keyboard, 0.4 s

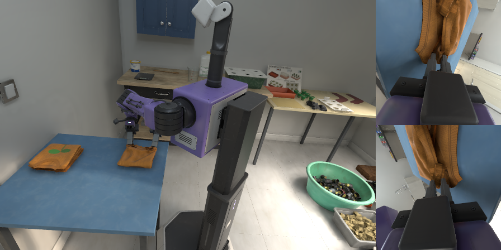R -130 670 936, -10 57 -82, -1 82 57, 15. L -268 670 940, 11 57 -81, 0 -82 -57, 15. Base. Camera 1507, 4 49 87, 100 -9 0

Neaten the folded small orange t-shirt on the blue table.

R> r10 w16 i1 L> a1 r9 w16 i1
